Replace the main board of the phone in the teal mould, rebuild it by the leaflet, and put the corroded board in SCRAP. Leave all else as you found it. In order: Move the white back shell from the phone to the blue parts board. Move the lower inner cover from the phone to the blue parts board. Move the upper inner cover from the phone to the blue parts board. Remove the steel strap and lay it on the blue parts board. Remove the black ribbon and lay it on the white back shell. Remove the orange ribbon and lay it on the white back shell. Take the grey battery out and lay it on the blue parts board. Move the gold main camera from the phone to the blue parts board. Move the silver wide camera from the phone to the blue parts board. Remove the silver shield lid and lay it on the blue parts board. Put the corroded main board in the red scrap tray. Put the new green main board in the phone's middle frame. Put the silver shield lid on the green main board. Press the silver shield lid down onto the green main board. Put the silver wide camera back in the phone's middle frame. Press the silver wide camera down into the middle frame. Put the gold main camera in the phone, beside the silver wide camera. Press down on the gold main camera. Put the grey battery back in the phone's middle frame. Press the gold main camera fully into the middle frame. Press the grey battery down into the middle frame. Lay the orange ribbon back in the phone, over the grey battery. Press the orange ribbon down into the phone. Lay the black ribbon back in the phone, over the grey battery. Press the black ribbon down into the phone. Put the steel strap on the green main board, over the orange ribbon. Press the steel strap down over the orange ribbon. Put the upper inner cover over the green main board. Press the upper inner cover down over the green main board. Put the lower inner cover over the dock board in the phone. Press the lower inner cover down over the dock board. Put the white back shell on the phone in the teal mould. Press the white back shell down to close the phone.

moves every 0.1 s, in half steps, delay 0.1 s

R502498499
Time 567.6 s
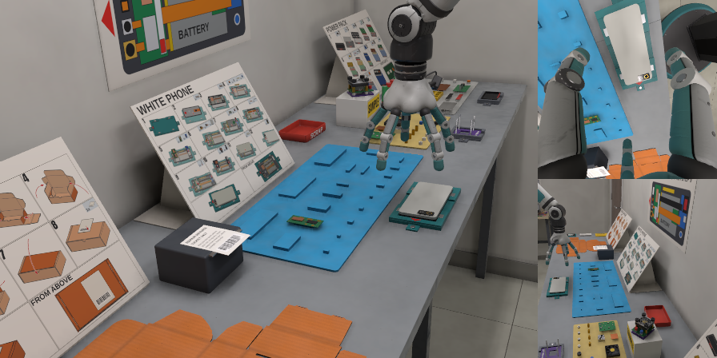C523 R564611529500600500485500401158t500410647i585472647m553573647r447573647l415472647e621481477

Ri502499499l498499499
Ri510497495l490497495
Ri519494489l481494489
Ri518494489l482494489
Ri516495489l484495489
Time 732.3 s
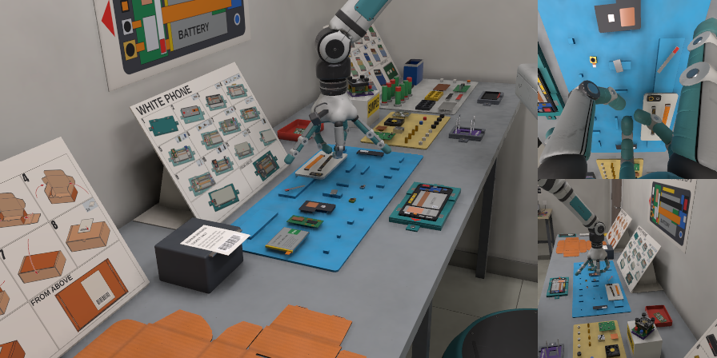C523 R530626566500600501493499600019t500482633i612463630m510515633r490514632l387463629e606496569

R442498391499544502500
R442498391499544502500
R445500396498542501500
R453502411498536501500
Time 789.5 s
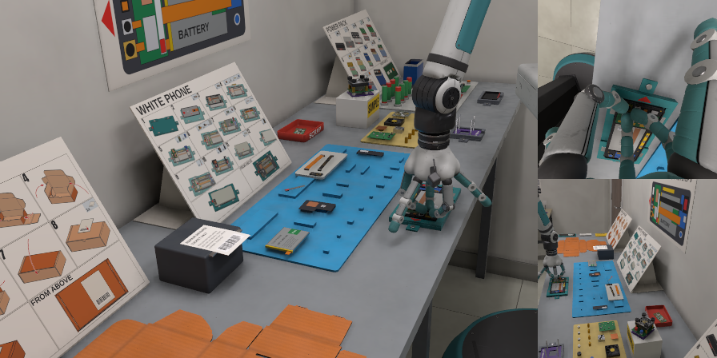C523 R575643520500600500460500592007t500489633i612463629m507510633r493509633l387463629e618491545

Rt500505500m496495500r505495501
R503502503t500504500m495495501r505495501
R503506503t500505496i499500502m495495495r505495495l502501501
R504508501t500509492i494502505m493493491r507492492l506502505
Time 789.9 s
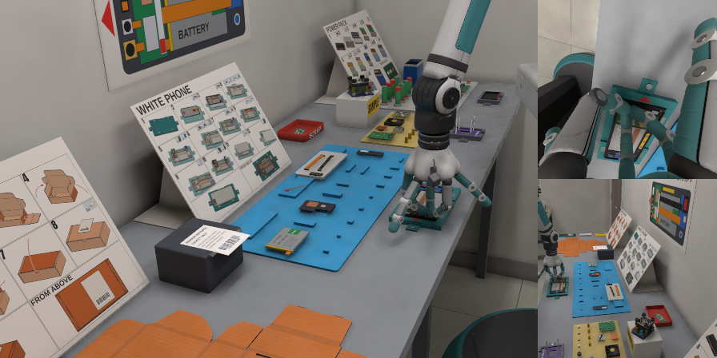C523 R575643521500600500460500592000t500493634i613463629m506505635r494505635l388463629e618491545

R504510501t500505496i494502505m495497495r505496496l506502505
R502510501t500503499i492503507m496499498r504497499l506502505
R502512501t500502499m497499498r504498499l506502504
R502514501i501500499l505502504
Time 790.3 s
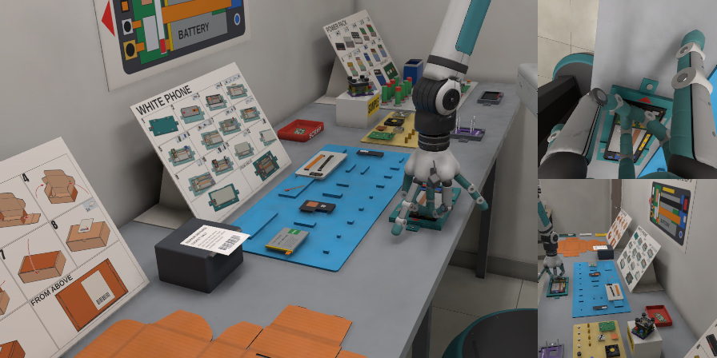C523 R575643521500600500461500592000t500494632i603467638m506504633r495504633l394466635e617491544

R502516501i503499498
R502516501t500509493i504499497m492493493r508492494
Rt500517485i503499497m488487486r512486487l503501502
Rt500521479i500500499m486484481r515483481l506502504
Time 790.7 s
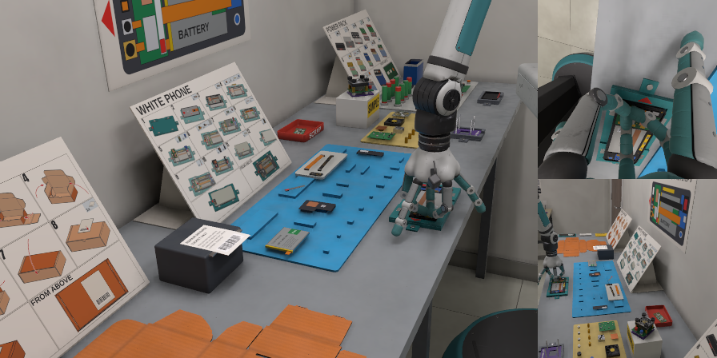C523 R575644521500600500461500592000t500494631i604466637m507504632r495504632l398467638e617492544

Rt500520480i497501502m485484482r515482482l507502504
Ri494502504l507502504
R502512501t500518483i496501503m487486485r513484485l502501501
R502506499t500509491i503499498m492494492r508492492l493498496
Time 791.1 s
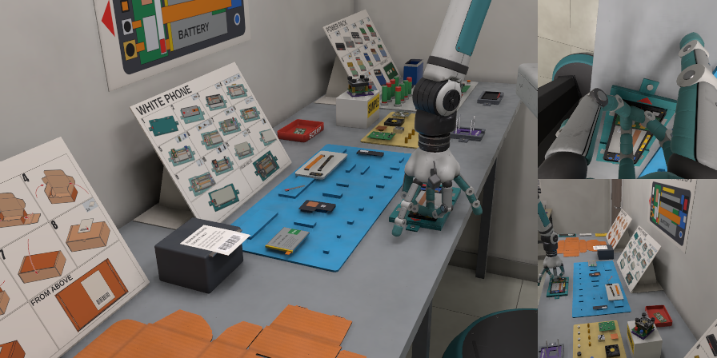C523 R575644521500600500461500592000t500495631i601468639m506504632r495504632l405469642e617492544

R502496499t500497499i511496491m499502499r501502499l487496491
R502482501t500493501i511496491m501506501r498505500l484495489
R503466503i509497492r498505500l488496490
R503454503
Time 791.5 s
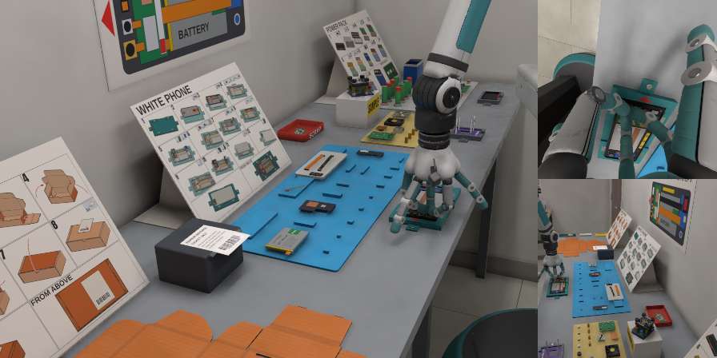C523 R575641520500600500460500592003t500491631i609464632m507507632r493507632l392465633e618491545

R501462502
hold
R502496501
hold
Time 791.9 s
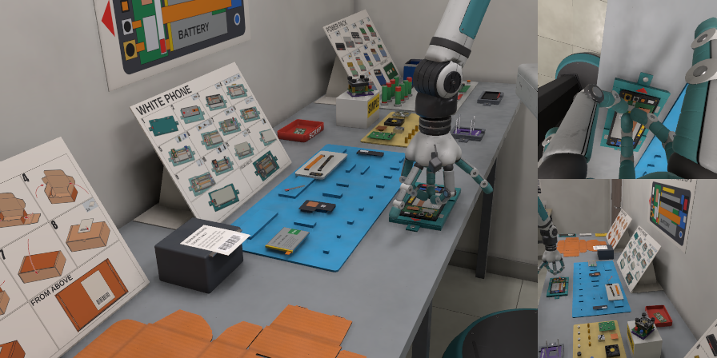C523 R575635521500600500460500592008t500488632i613463629m507510633r492509633l387464629e623487547

hold
Rt500497503m502503503r499503503
Rt500480513m511516513r489516513
Rt500457518m528539518r475536518
Rt500439513m539554512r463550513
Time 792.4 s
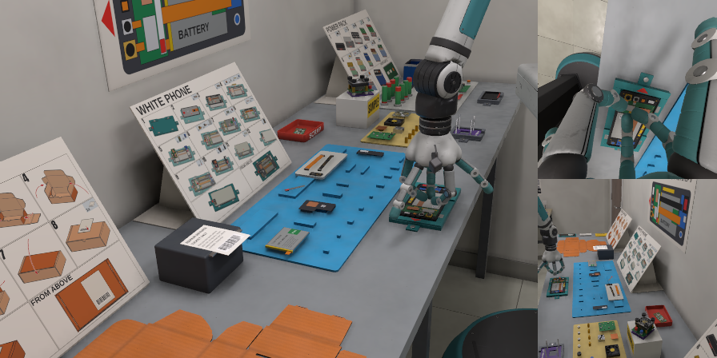C523 R575635521500600500460500592017t500483637i613463629m510513637r490513637l387464629e623487547

Rt500443502m532545502r466546502
Rt500462496m522530495r476533496
hold
hold
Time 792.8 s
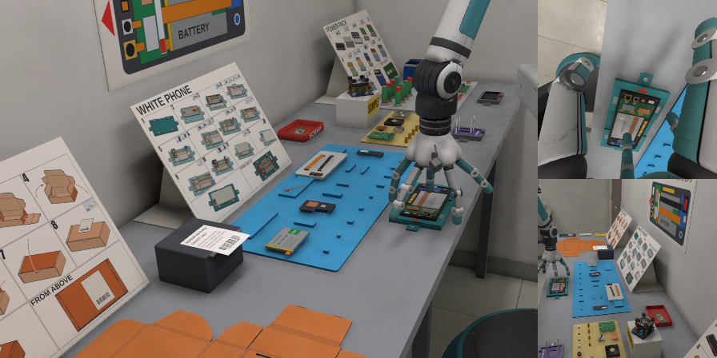C523 R575635521500600500460500592149t500416649i613463629m548566649r452566649l387464629e623487547

Rr499502499
R490498499500504500500t500508500m498498500r502498500
R468496495500512500500t500512500m496494500r504494500
R443494490500520500500t500512500m494492500r506492500
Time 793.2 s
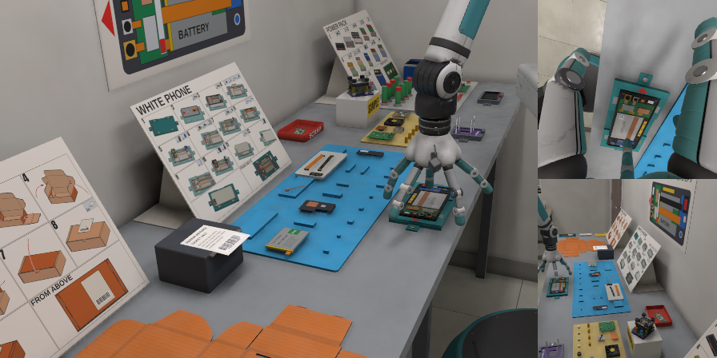C523 R574635520500600500462500592158t500412647i613463629m552572647r448572647l387464629e622487547

R420490483499528502500t500508499m494491499r506492499
R402488480499536502500t500506499m494492499r506492499
R388488478500540500500m494492499r506492499
R382488476500542500500t500504500m494492500r506492500
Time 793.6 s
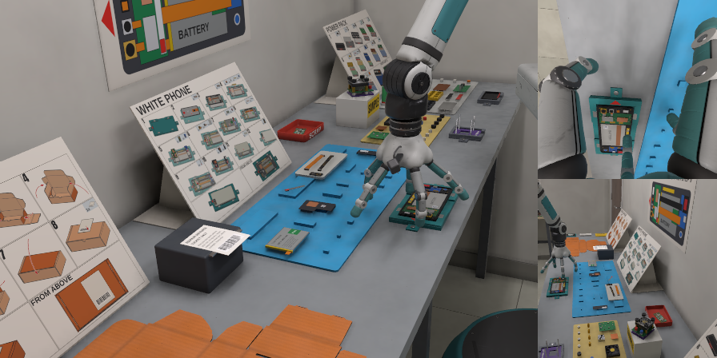C523 R557634517500600500482500598135t500426647i613463629m544561647r455562647l387464629e615492546

R382486476499542502500t500505500m493491500r506491500
R384486477499542502500t500507500m493490500r507491500
R384486477499542502500t500508500m493490500r507490500
R386488477499540502500t500508500m497496500r506492500
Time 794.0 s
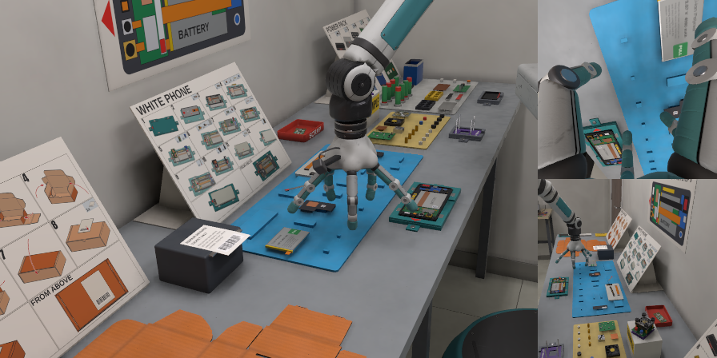C523 R530631511501600500514499599114t500432646i613463629m537551646r462552647l387464629e603505543

R394488478499536502500t500508500m497496500r503496500
R413490483499530502500t500508500m498497500r502497500
R437496488499522504500t500503500m500499500r500499500
R462500493499514504500t500507499i498501502m494491499r506491499l501500501
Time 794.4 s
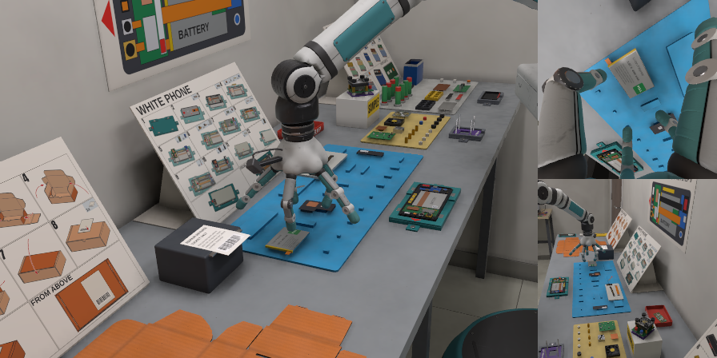C523 R507630506501600500541499591096t500442646i613463629m533545646r468545647l387464629e592522541

Rt500501500i500500501m499499500r501499500l500499500
Rt500504500m498498500r502498500l500500501
Rt500500501m502503501r498503501
Rr498502500
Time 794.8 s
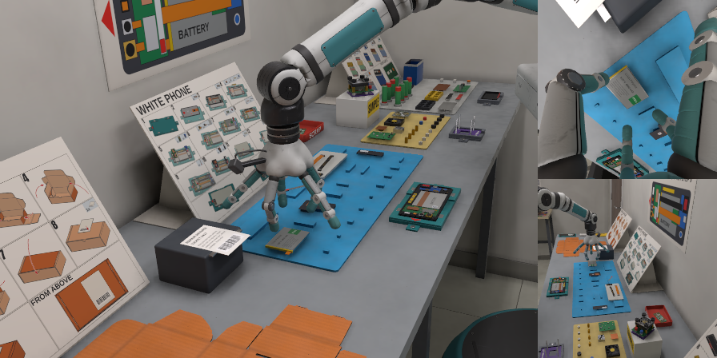C523 R502630505500600500546500589088t500446646i613463629m530541646r470541646l387463629e590527541

Ri502499498
Ri502499498
hold
hold
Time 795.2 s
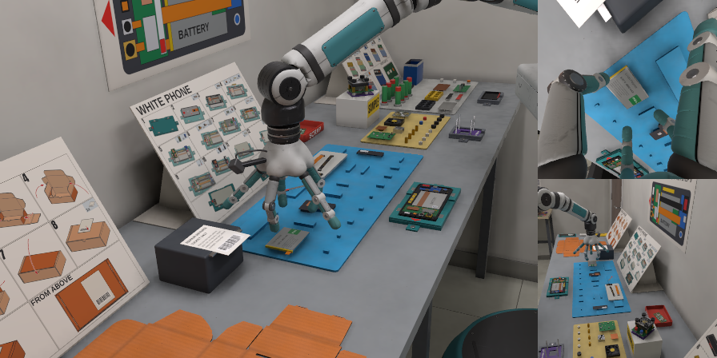C523 R502630505500600500546500589091t500446647i613463629m531543647r468543646l388464630e590527541

hold
R501514502
R499530502
R501538502
R501534502
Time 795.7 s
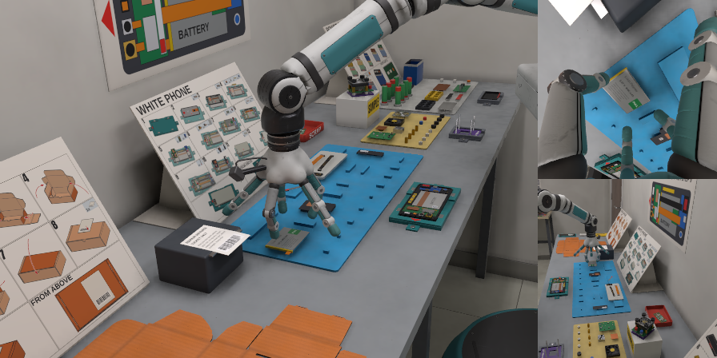C523 R502635505500600500546500589091t500446647i613463629m531543647r468543646l388464630e589530540

R502526501
R502516501
R504512501
R503508503
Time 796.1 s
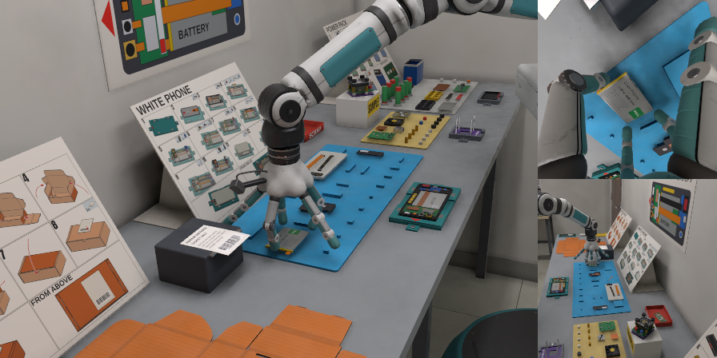C523 R502640505500600500546500589091t500446647i613463629m531543647r468543646l388464630e588533540

hold
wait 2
Rt500504500m498497500r502498500
Rt500505500m497496500r503496500
Rt500505500
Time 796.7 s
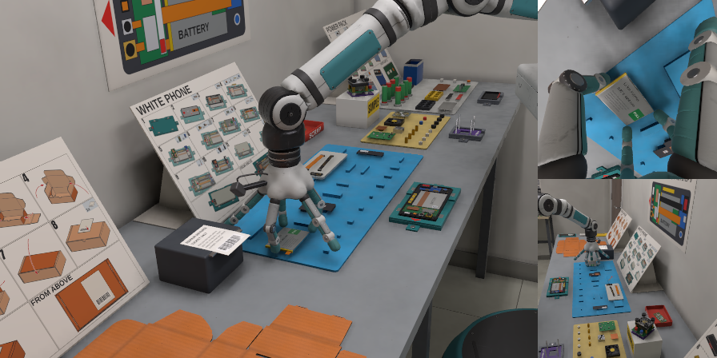C523 R502641505500600500546500589089t500448647i613463629m531542647r469543646l388464630e588534540

Rt500506500m500501500r501500500
Rt500502500r500501500
Rt500505499i499500501m497495499r503496500
Rt500505498i497501503m496494499r504495499l502501502
Rt500506498i496501504m496494499r504494499l504501503
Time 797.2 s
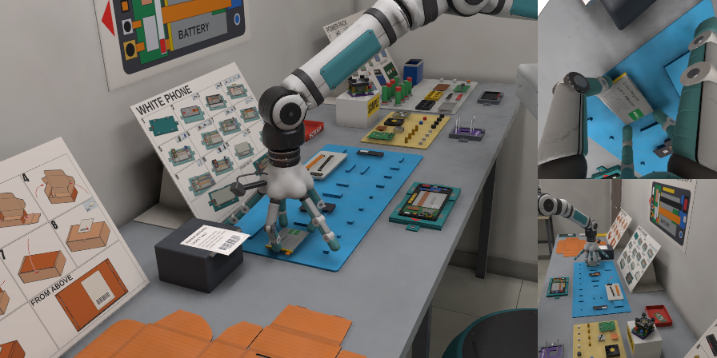C523 R502641505500600500546500589083t500453647i613463629m530541647r470541647l388464630e588534540

Rt500506499i496502504m496494499r504494499l504501504
R502498501t500505499i496502504m496494499r504494499l505501504
R502496501t500506499i496501503m496494499l506502505
Rt500507499i496501503m495494499r505494499
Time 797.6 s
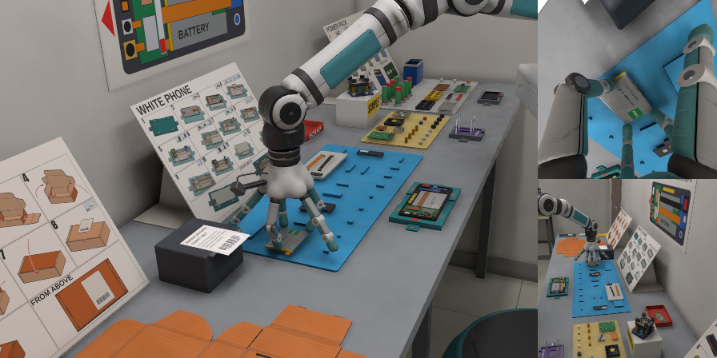C523 R502641505500600500546500589075t500457646i608465634m527538646r472538646l392465634e588534540

R502494501t500508498i497501502m495493498r505493498l506502504
Ri495502504m494493498l505502503
R504490501t500510497i494502504m494492498r506492498l505502503
R503488503t500511497i494502504m493491498r507491498l507502504
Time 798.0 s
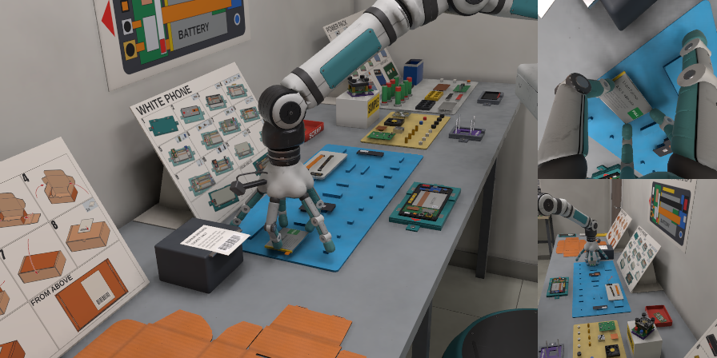C523 R502641505500600500546500589075t500457646i603467637m527537646r472538646l400467639e588534540

R501482502
R503478503t500512497i495502503l507502504
R515472506i494502503m493491497l506502503
R533464516
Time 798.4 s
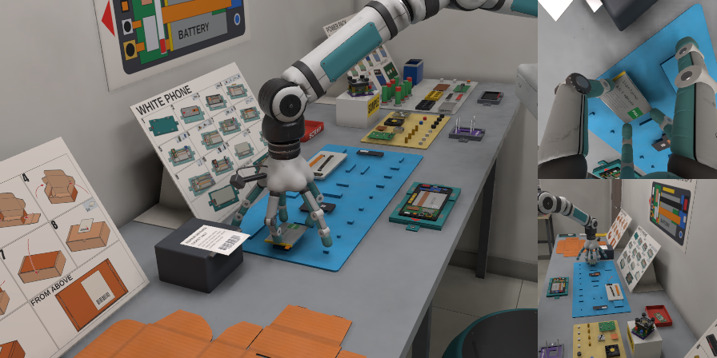C523 R502637505500600500546500589075t500457646i597469641m527537647r472538646l407470643e588531540

R557468527i495501502
R579480537i496501502l502501501
R593488544
R603490549501500498500
